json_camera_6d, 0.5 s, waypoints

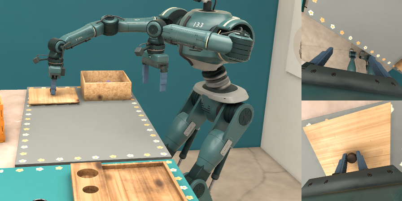R -444 -43 2037, -14 96 26, -26 -29 92, 27. L 11 -61 1674, -5 95 30, -53 -28 80, 110. Base. Camera 1412, 4 -95 -30
{"right": {"position": [-0.444, -0.043, 2.037], "rotation": [-0.956, -0.062, -0.286, -0.257, -0.286, 0.923], "gripper": 0.027}, "left": {"position": [0.011, -0.061, 1.674], "rotation": [-0.849, 0.121, -0.515, -0.527, -0.282, 0.802], "gripper": 0.110}, "base": [0.000, 0.000, 0.000]}

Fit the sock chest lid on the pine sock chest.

{"right": {"position": [-0.440, -0.119, 2.013], "rotation": [-0.956, -0.062, -0.285, -0.257, -0.287, 0.923], "gripper": 0.000}, "left": {"position": [0.011, -0.061, 1.674], "rotation": [-0.849, 0.122, -0.514, -0.525, -0.297, 0.797], "gripper": 0.110}, "base": [0.000, 0.000, 0.000]}
